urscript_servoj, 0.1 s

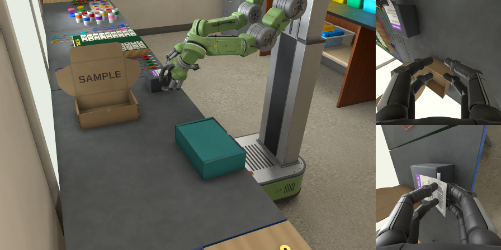R joints -12 -33 42 81 6 -58 -150, 521 -137 845, 66 1 -75, -75 -1 -66, 1, tips 18 -7 146, 18 9 146, -18 10 147, -18 -7 145. L joints 10 11 27 62 68 -103 -60, 623 146 909, 32 -54 -78, -2 82 -57, 22, tips 18 19 147, 18 -19 147, -18 -18 146, -18 19 146. Torso joints 781. Base. Camera 980 1377 1534, -29 -79 -55, -94 34 0
servoj([-0.2092, -0.5696, 0.7408, 1.4115, 0.1040, -1.0194, -2.6107]) # right
rq_move(253) # right
set_thumb([0.018, -0.007, 0.146]) # right
set_index([0.018, 0.009, 0.146]) # right
set_middle([-0.018, 0.010, 0.147]) # right
set_ring([-0.018, -0.007, 0.145]) # right
servoj([0.1796, 0.1870, 0.4664, 1.0866, 1.1917, -1.7941, -1.0453]) # left
rq_move(211) # left
set_thumb([0.018, 0.019, 0.147]) # left
set_index([0.018, -0.019, 0.147]) # left
set_middle([-0.018, -0.018, 0.146]) # left
set_ring([-0.018, 0.019, 0.146]) # left
set_torso([0.781])
set_base([0.000, 0.000, 0.0000])

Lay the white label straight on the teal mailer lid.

servoj([-0.2048, -0.5847, 0.7925, 1.4471, 0.1400, -1.0979, -2.6030]) # right
rq_move(255) # right
set_thumb([0.018, -0.005, 0.145]) # right
set_index([0.018, 0.003, 0.144]) # right
set_middle([-0.018, 0.002, 0.144]) # right
set_ring([-0.018, -0.005, 0.144]) # right
servoj([0.1799, 0.1861, 0.4667, 1.0874, 1.1920, -1.7942, -1.0454]) # left
